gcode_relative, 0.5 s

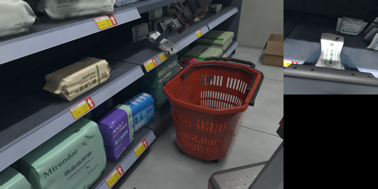R 913 271 545, 53 53 -66, 71 -71 0, 79. Camera -264 595 879, 87 -15 -48, -20 -98 -6

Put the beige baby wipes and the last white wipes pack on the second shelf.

G91 G1 X30.6 Y28.7 Z-18.1 A0.5 B-0.5 C0.2 S118.5
